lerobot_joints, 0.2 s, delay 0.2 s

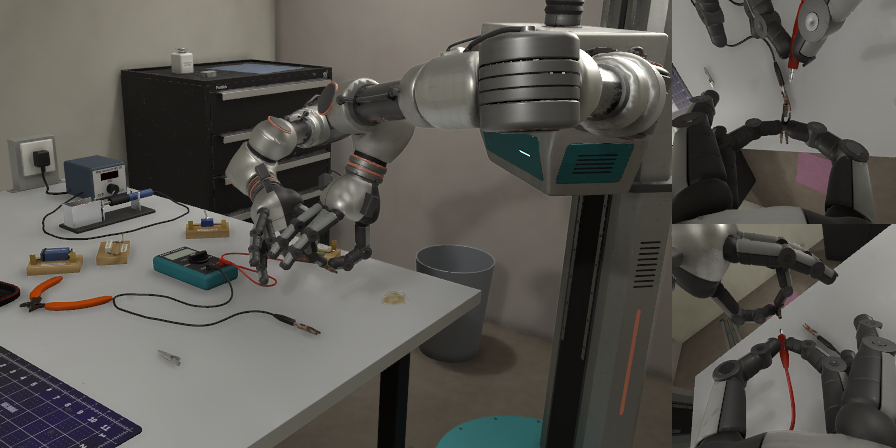R joints 68 16 -77 86 125 -48 47, 531 153 859, -31 88 -35, 93 19 -32, 3, tips 0 -12 144, 23 83 143, 0 8 145, -23 78 145. L joints 103 47 -109 120 -111 78 -85, 507 230 855, 39 12 -91, -87 -28 -40, 3, tips 0 12 129, 23 -78 145, 0 -9 130, -23 -78 145. Torso joints 595. Base. Camera 663 1194 1249, -17 -93 -31, -99 17 2
{"right_j1.pos": 67.7, "right_j2.pos": 16.3, "right_j3.pos": -77.1, "right_j4.pos": 86.4, "right_j5.pos": 125.4, "right_j6.pos": -48.5, "right_j7.pos": 46.7, "right_grip.pos": 2, "right_thumb_x.pos": 0.0, "right_thumb_y.pos": -12.4, "right_thumb_z.pos": 143.7, "right_index_x.pos": 23.0, "right_index_y.pos": 82.8, "right_index_z.pos": 143.0, "right_middle_x.pos": 0.0, "right_middle_y.pos": 8.2, "right_middle_z.pos": 145.1, "right_ring_x.pos": -23.0, "right_ring_y.pos": 77.5, "right_ring_z.pos": 145.2, "left_j1.pos": 102.8, "left_j2.pos": 46.7, "left_j3.pos": -108.8, "left_j4.pos": 120.0, "left_j5.pos": -111.5, "left_j6.pos": 77.9, "left_j7.pos": -85.2, "left_grip.pos": 3, "left_thumb_x.pos": 0.0, "left_thumb_y.pos": 12.0, "left_thumb_z.pos": 128.6, "left_index_x.pos": 23.0, "left_index_y.pos": -78.5, "left_index_z.pos": 144.8, "left_middle_x.pos": 0.0, "left_middle_y.pos": -9.1, "left_middle_z.pos": 130.4, "left_ring_x.pos": -23.0, "left_ring_y.pos": -78.5, "left_ring_z.pos": 144.8, "t1.pos": 595.0, "forward.pos": 0.0, "left.pos": 0.0, "turn_left.pos": 0.0}

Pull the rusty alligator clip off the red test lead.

{"right_j1.pos": 67.7, "right_j2.pos": 16.1, "right_j3.pos": -77.1, "right_j4.pos": 86.3, "right_j5.pos": 125.3, "right_j6.pos": -48.5, "right_j7.pos": 46.7, "right_grip.pos": 0, "right_thumb_x.pos": 0.0, "right_thumb_y.pos": -0.5, "right_thumb_z.pos": 137.8, "right_index_x.pos": 23.0, "right_index_y.pos": 80.2, "right_index_z.pos": 144.9, "right_middle_x.pos": 0.0, "right_middle_y.pos": -9.9, "right_middle_z.pos": 135.5, "right_ring_x.pos": -23.0, "right_ring_y.pos": 78.2, "right_ring_z.pos": 145.1, "left_j1.pos": 101.7, "left_j2.pos": 49.4, "left_j3.pos": -109.5, "left_j4.pos": 116.3, "left_j5.pos": -109.6, "left_j6.pos": 75.3, "left_j7.pos": -91.6, "left_grip.pos": 0, "left_thumb_x.pos": 0.0, "left_thumb_y.pos": -5.5, "left_thumb_z.pos": 115.8, "left_index_x.pos": 23.0, "left_index_y.pos": -78.1, "left_index_z.pos": 145.0, "left_middle_x.pos": 0.0, "left_middle_y.pos": 17.9, "left_middle_z.pos": 107.4, "left_ring_x.pos": -23.0, "left_ring_y.pos": -78.1, "left_ring_z.pos": 145.0, "t1.pos": 595.0, "forward.pos": -0.1, "left.pos": 0.0, "turn_left.pos": 0.0}
